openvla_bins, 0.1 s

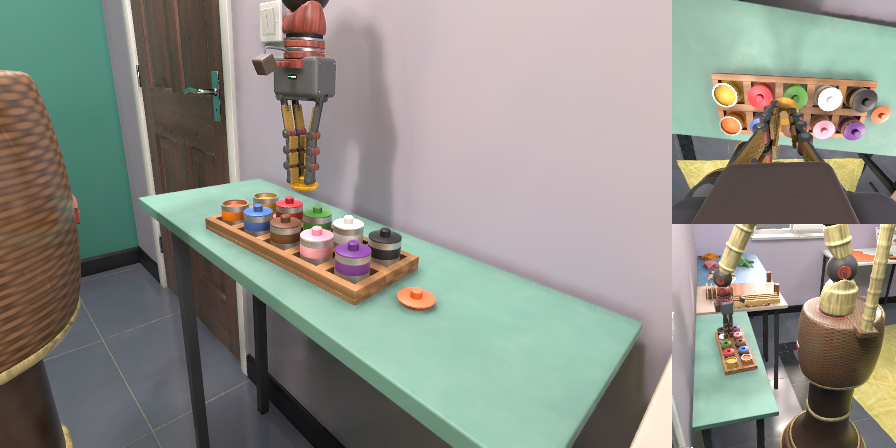R -55 -89 662, -3 94 34, 79 24 -56, 14. Camera 275, 4 -94 -35

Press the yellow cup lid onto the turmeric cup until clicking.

115 123 141 128 128 128 18
